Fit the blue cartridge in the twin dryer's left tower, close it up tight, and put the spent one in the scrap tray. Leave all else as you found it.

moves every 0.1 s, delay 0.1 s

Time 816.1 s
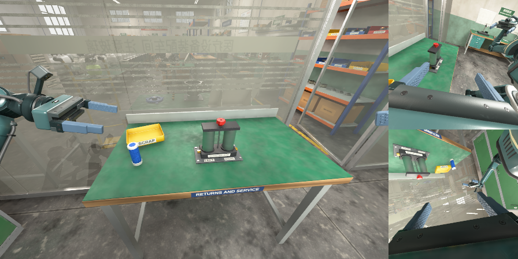C533 R559526282424536554440494420110e628577245 L443547332594528518519499402110e385582267 E500532

hold
B505499504
B516497513
B532495526
B546494538
B555493545
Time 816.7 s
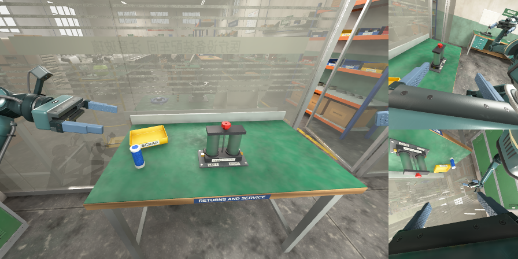C533 R559526282424536554440494420110e628577245 L443547332594528518519499402110e384582267 E500532

B558492548
B556492546
B549494540
B536495530
B520497517
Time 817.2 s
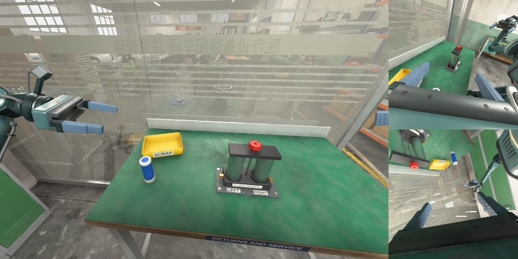C533 R559527282424537554440494420110e628576244 L443548332594528518519498402110e385582266 E500532

hold
hold
hold
hold
hold
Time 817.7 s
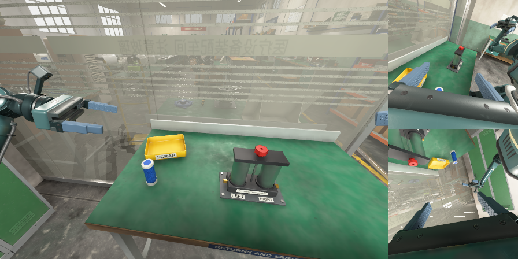C533 R559526282424537554440494420110e628576245 L443547332594528518519499402110e385582267 E500532

hold
E498502
E483515
E461534
E443550
E444549
hold
